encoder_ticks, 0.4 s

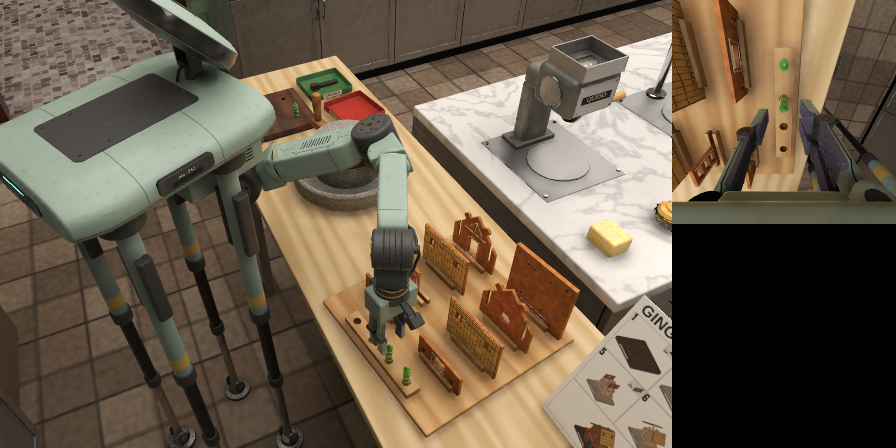R joints 54 112 87 87 68 94 -36, 131 -537 116, 0 0 -100, -96 27 0, 40. Torso joints 618. Base. Camera -392 -930 1045, 51 51 -69, 67 -74 -5
2663,3326,3042,3032,2820,3114,1638,40,618,0,0,2048

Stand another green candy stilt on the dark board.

2658,3295,3071,3063,2850,3075,1625,40,618,0,0,2048
